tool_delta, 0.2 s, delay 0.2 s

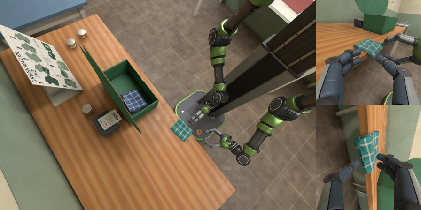R 334 921 211, -71 35 -61, -27 -94 -23, 39, tips 0 -29 145, 12 27 147, -12 27 146. L 412 889 109, -95 18 26, 26 0 97, 33, tips 0 26 145, 12 -25 147, -12 -24 147. Base. Camera 934, 11 94 32, 99 -12 0

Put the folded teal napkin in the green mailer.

R500498500498501500502t500499500i500502500m500502500 L500499498500500500501t500500500i500500500m500500500
